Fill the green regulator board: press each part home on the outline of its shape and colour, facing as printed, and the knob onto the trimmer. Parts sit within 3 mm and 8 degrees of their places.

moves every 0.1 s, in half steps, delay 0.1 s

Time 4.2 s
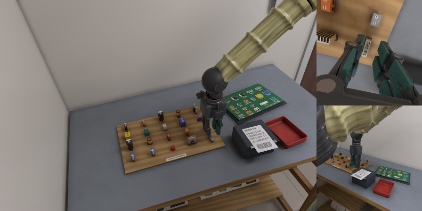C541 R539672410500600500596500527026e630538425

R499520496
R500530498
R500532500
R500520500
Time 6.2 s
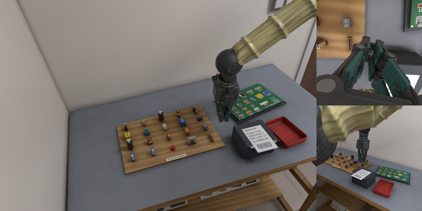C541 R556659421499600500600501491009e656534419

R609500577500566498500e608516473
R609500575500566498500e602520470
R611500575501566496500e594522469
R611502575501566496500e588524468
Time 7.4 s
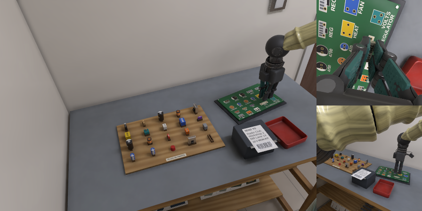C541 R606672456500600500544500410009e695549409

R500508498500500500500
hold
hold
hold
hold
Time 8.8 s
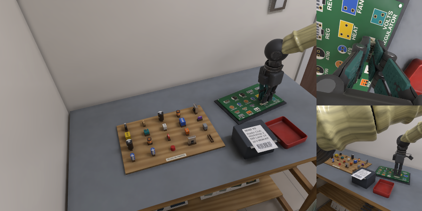C541 R605675456500600500544500410009e693549411

R498506498e502508502
R498506498
R500510498
R500512500
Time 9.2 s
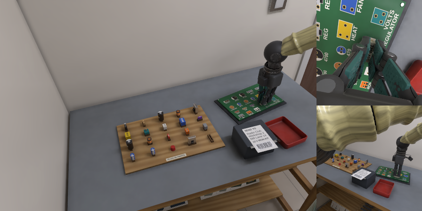C541 R605677456500600500543500410009e693551411

R500516500
R500520500
R500520500
hold
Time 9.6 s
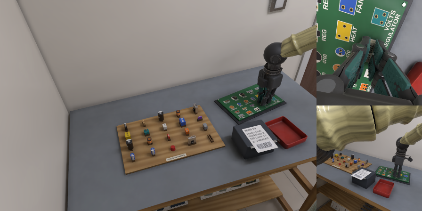C541 R605679456500600500544500410009e692551412

hold
R500504500500502500504
R500500500500502500510
R500498500500500500508
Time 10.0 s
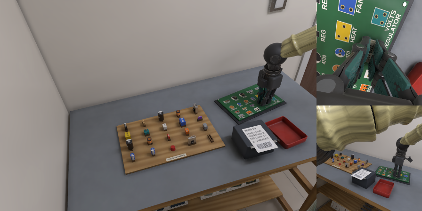C541 R605679456500600500543500410018e692551412

R498494498
R498484498e507498495
R494470497e510494491
R475456490500492500500e497482495
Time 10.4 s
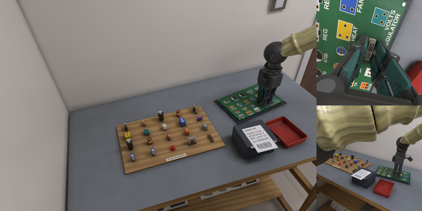C541 R605675456500600500543500410017e693550411

R451450480500482500500e473472504
R416460466500470498500e442466519
R390478455500460498503e414468532
R374490451500456500500e396470538
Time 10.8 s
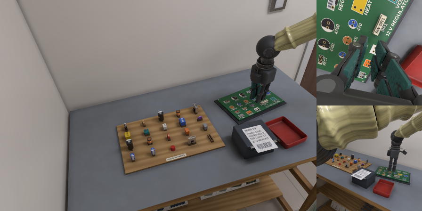C541 R588667449501600500562500421018e681543414

R376496451500456502500e392480537
R378498451500454502500e389484534
R380500452498456502500e390488530
R376500451498456502500e388494526
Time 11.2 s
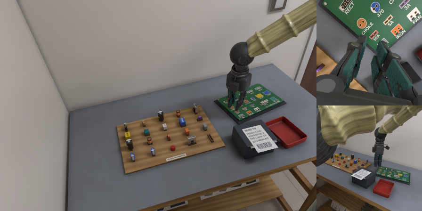C541 R562667438501600500584499446020e657538422

R376500451500454502503e391498520
R376500451500454502500e390502516
R378500451500456502500e391504512
R376500451500456502500e391508508
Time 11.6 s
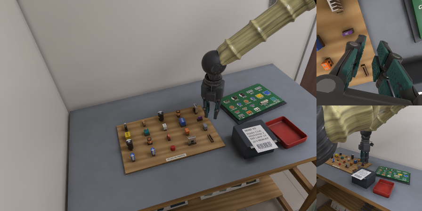C541 R536667428501600500597499477023e632538425

R376500451500454502500e392512504
R380502452500456502500e394516501
R384504454500458502503e397518497
R401510461500464502500e411524497
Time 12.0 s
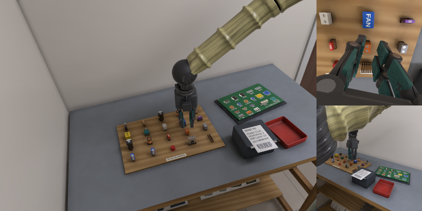C541 R510668417501600500600499510026e607541425

R420516468500470502500e430524496
R445522479500480502500e450524498
R467524488500488502500
R485520495
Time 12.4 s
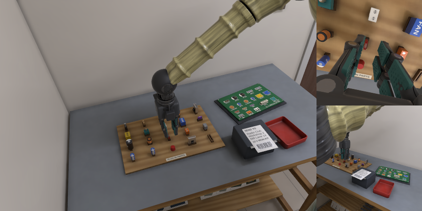C541 R497672411501600500597499526026e595547424

R496514499
R500508500
hold
hold
